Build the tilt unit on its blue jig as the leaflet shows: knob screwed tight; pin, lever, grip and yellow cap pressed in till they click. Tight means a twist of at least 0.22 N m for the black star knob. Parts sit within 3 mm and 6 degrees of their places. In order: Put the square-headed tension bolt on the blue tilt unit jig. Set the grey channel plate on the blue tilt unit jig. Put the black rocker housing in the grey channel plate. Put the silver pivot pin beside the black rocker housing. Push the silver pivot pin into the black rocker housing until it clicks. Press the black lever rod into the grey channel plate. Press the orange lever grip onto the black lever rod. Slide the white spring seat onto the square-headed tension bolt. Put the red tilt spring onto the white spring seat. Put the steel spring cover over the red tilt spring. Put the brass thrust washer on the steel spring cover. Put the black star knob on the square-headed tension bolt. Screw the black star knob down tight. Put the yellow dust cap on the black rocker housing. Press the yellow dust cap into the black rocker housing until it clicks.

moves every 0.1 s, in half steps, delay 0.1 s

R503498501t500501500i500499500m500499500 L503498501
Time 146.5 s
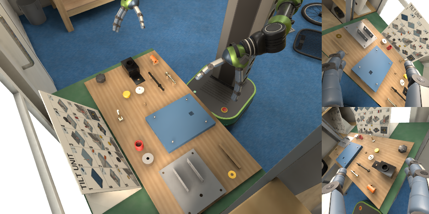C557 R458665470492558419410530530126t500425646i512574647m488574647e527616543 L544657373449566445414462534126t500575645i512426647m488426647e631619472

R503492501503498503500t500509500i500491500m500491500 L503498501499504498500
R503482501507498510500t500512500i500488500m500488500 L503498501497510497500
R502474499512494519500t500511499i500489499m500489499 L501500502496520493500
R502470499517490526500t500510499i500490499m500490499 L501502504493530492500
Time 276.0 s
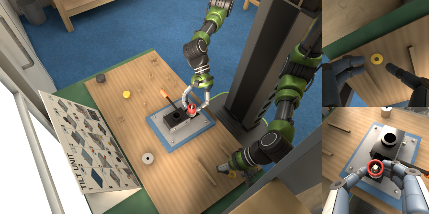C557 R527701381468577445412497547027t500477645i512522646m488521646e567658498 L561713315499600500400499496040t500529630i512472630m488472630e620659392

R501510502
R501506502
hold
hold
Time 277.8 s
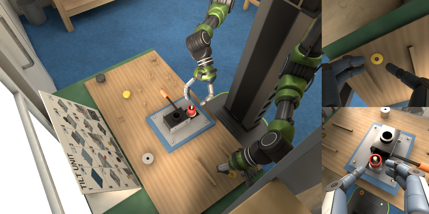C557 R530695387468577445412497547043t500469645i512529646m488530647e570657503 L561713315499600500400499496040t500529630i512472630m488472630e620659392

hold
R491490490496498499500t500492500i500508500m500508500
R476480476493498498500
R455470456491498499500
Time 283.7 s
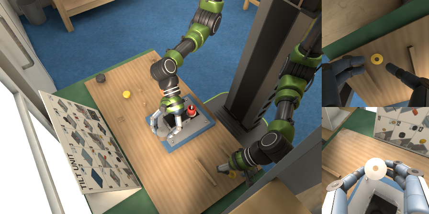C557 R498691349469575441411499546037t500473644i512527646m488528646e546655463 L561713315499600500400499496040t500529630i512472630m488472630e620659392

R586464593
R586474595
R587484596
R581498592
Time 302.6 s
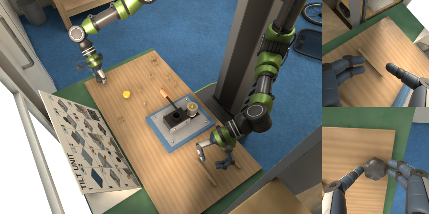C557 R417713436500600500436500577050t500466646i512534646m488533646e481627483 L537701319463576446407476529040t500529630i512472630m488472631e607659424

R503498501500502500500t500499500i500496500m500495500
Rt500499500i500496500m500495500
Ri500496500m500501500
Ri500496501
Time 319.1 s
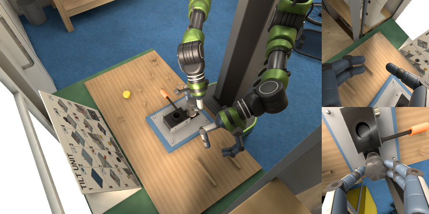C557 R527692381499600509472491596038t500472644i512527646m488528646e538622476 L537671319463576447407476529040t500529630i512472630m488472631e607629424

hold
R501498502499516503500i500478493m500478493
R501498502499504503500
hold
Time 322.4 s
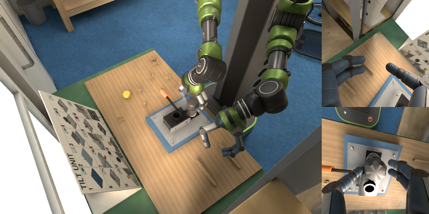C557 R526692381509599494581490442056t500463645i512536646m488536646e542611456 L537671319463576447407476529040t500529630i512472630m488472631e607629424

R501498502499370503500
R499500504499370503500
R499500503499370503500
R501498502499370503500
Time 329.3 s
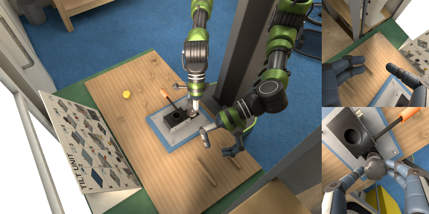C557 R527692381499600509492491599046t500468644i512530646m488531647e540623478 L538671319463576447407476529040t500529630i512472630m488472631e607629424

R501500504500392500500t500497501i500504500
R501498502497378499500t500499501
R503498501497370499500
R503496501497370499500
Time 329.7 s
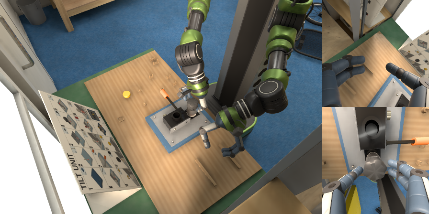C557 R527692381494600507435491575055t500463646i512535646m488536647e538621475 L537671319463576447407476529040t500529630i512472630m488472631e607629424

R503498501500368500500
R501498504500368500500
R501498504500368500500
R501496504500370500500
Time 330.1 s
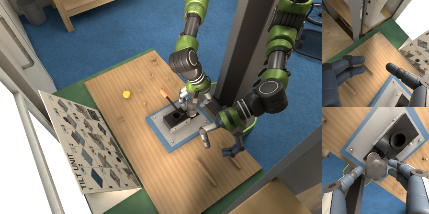C557 R527692381491600500401491506055t500463646i512535646m488536647e535616465 L537671319463576447407476529040t500529630i512472630m488472631e607629424

R501496504500370500500
R501496504502370499500
R501498504502370499500
R501498504503370501500
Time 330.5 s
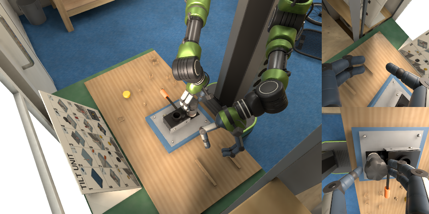C557 R527692381494600493426490433055t500463646i512535646m488536647e534610455 L537671319463576447407476529040t500529630i512472630m488472631e607629424

R501498504501370502500
R499498504501370502500
R499496504501370502500
R499498504501368502500
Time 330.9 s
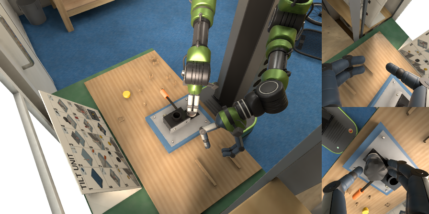C557 R526692381500599490495490401055t500463646i512535646m488536647e537605450 L537671319463576447407476529040t500529630i512472630m488472631e607629424

R501498504501368502500
R501498502501370502500
R501498504499370503500
R499498504499370503500
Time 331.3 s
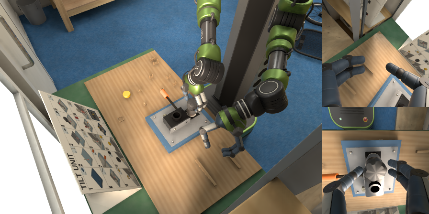C557 R527692381507599493567490427055t500463646i512535646m488536647e541609453 L537671319463576447407476529040t500529630i512472630m488472631e607629424

R499498504499368503500
R501498502499368503500
R501498502499370503500
R501500502499370503500
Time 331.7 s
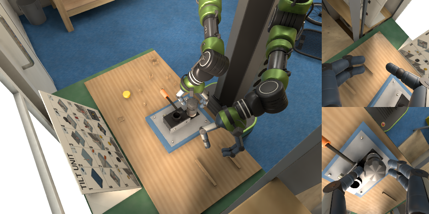C557 R527692381510599499599490497055t500463646i512535646m488536647e543616464 L537671319463576447407476529040t500529630i512472630m488472631e607629424

R501500502499370503500
R501500502498370501500
R499498503496378501500
R498498501496414501500
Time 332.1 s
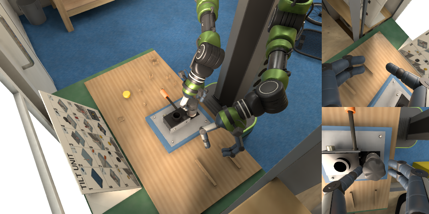C557 R527692381507600507572490568055t500463646i512535646m488536647e543621473 L537671319463576447407476529040t500529630i512472630m488472631e607629424

R498498501496456501500
R501498502
hold
hold
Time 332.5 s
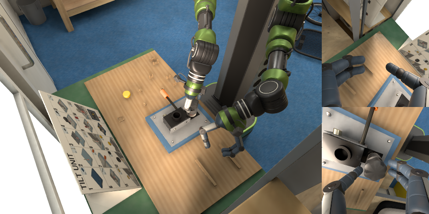C557 R526692381505600507550492586055t500463646i512535646m488536647e542622477 L537671319463576447407476529040t500529630i512472630m488472631e607629424

Rt500504500i500496500m500496500
Rt500505500i500495500m500495500
Rt500505500m500495500
R501500502500502500500t500505500i500495500m500495500
Rt500506500i500495500m500495500
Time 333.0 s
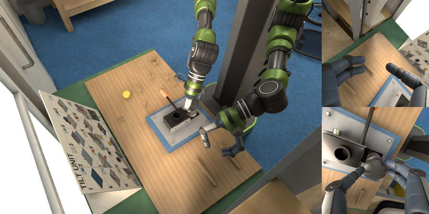C557 R526692381505600507550492586046t500468646i512531646m488531647e542623477 L537671319463576447407476529040t500529630i512472630m488472631e607629424

R501498502500506500500t500506500i500495500m500495500
R501498502500524500500t500501500i500499500m500499500
R501498504500550500500t500511496i500492498m500492498
R501500504500582500500t500522492i500484496m500484496
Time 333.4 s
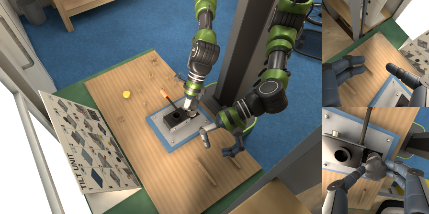C557 R526692380505600506558492581041t500470646i512529647m488529647e542622477 L537671319463576447407476529040t500529630i512472630m488472631e607629424

R499498504500608500500t500529488i500478493m500478493
R499498504500624500500
R501498504500630500500i500478493m500478493
R501496504502630499500
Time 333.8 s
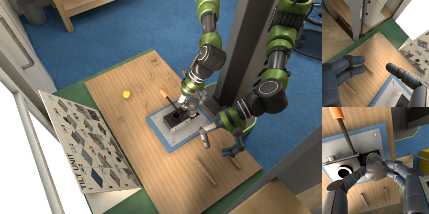C557 R526692381509600502595491531038t500473645i512528646m488528646e543620471 L537671319463576447407476529040t500529630i512472630m488472631e607629424

R501496504502632499500
R503496503502632499500
R503496503502632499500
R503496503502630499500
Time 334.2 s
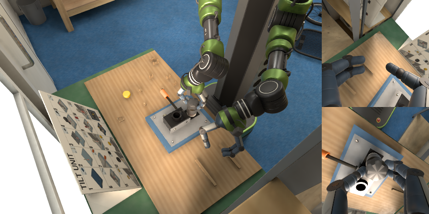C557 R526693381508600494589490455037t500473645i512528646m488528646e543614461 L537671319463576447407476529040t500529630i512472630m488472631e607629424

R503496503501630497500
R503496503501632497500
R503496503501632497500
R503496503501632496500
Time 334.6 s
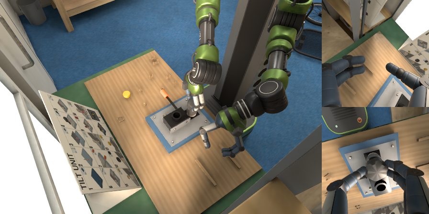C557 R526693381502599490530490405037t500473645i512528646m488528646e540608452 L537671319463576447407476529040t500529630i512472630m488472631e607629424

R503496503501630496500
R503498501501630496500
R503498501501630496500
R501498502501632497500
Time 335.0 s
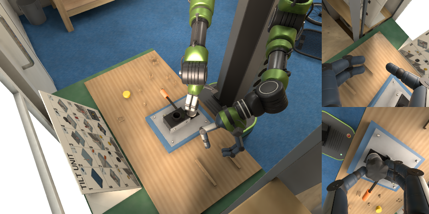C557 R527693381496600491454490412037t500473645i512528646m488528646e536606450 L537671319463576447407476529040t500529630i512472630m488472631e607629424

R501498502499632498500
R501498502499632498500
R501498502499630496500
R501498502499630496500
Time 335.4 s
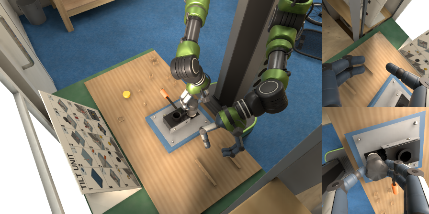C557 R527693380491600497405491471037t500473645i512528646m488528646e534611457 L537671319463576447407476529040t500529630i512472630m488472631e607629424

R501498502499630498500
R501498502499632498500
R501498504499632498500
R501498504497630499500t500526491i500477493
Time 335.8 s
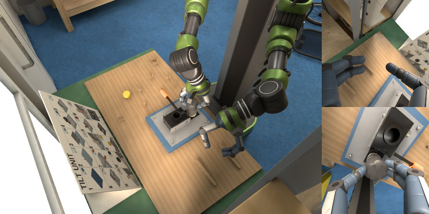C557 R526693380492600505413491548037t500473645i512528646m488528646e535618467 L537671319463576447407476529040t500529630i512472630m488472631e607629424

R501498504497630499500
R501498502498630501500
R501498502498624501500
R501498502498586501500
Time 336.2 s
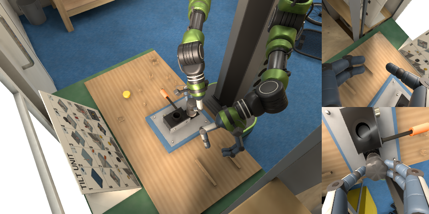C557 R526693380498600509472491596038t500473645i512528646m488527646e538622476 L537671319463576447407476529040t500529630i512472630m488472631e607629424

R503498501498544501500
hold
hold
hold
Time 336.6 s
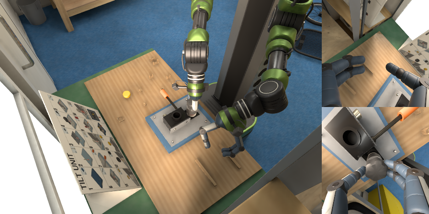C557 R527693380501600508500492600037t500473645i512528646m488528646e540623478 L537671319463576447407476529040t500529630i512472630m488472631e607629424

Rt500520493i500483495m500483495
Rt500507499i500494499m500494499
Rt500499500i500501500m500501500
R501498504498494501500t500498500i500502500m500502500
R501498504498476501500t500497500i500503500m500503500
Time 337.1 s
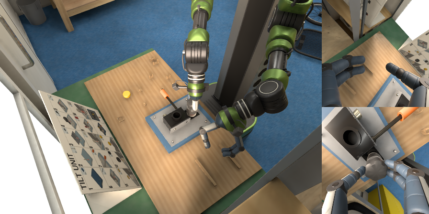C557 R527693380501600508500492600041t500471645i512529647m488529647e540623478 L537671319463576447407476529040t500529630i512472630m488472631e607629424

R499498504500450500500t500497500i500504500m500504500
R499498504500418500500t500493500i500506500m500506500
R501498502500392500500
R503498501498376501500t500496500i500503500
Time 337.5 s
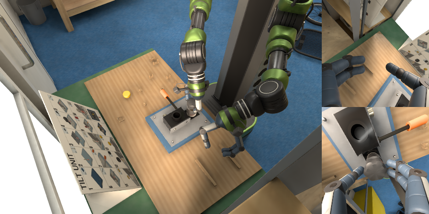C557 R527692381497600508467491594051t500465645i512534647m488534647e539622477 L538671319463576447407476529040t500529630i512472630m488472631e607629424

R503500501498370501500
R501498502497370499500
R501498502499368498500
R501498504500368500500
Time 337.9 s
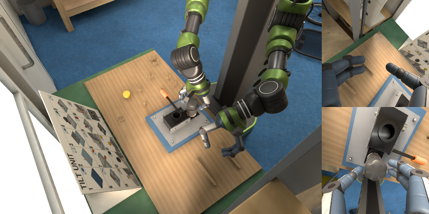C557 R527693381492600503411491544055t500463645i512536646m488536647e536619470 L537671319463576447407476529040t500529630i512472630m488472631e607629424

R501498504500368500500
R501498504500370500500
R501496504500370500500
R501496504501370502500
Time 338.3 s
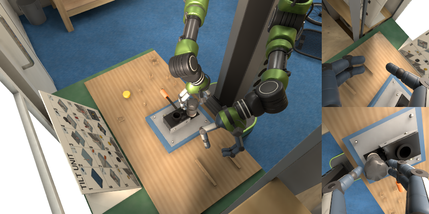C557 R526693381492600496406491467055t500463645i512536646m488536647e534613460 L537671319463576447407476529040t500529630i512472630m488472631e607629424

R501496504503370501500
R501498504503370501500
R501498504501370502500
R501498504501370502500
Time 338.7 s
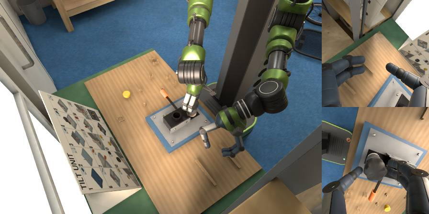C557 R527693381497600491457490410055t500463645i512536646m488536647e535606451 L537671319463576447407476529040t500529630i512472630m488472631e607629424

R501496504501370502500
R499498504501368502500
R501498504501368502500
R499498504501370502500
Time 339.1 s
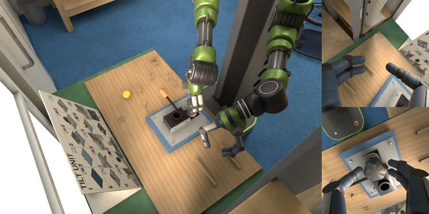C557 R526693381504599491534490407055t500463645i512536646m488536647e539606450 L537671319463576447407476529040t500529630i512472630m488472631e607629424

R501498504501370502500
R499498503499370503500
R501498502499368503500
R501498502499368503500
